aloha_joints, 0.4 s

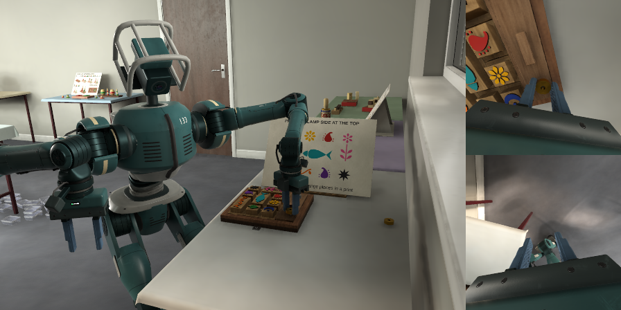R joints 111 69 -99 102 -81 99 -118, 430 -371 168, -1 0 -100, -50 -87 1, 46. L joints 110 58 -119 113 -85 75 -36, 415 267 51, -1 1 -100, 100 3 -1, 29. Torso joints 260. Base. Camera 1231 -543 580, -78 56 -29, 60 80 -4
[1.914, 1.006, -2.080, 1.976, -1.487, 1.315, -0.631, 0.26, 1.929, 1.210, -1.724, 1.773, -1.411, 1.732, -2.059, 0.42, 0.260, 0.000, 0.000, 0.000]

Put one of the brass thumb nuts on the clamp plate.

[1.884, 1.013, -2.048, 1.978, -1.498, 1.312, -1.589, 0.16, 1.927, 1.211, -1.725, 1.772, -1.412, 1.729, -2.060, 0.42, 0.261, 0.000, 0.000, 0.000]
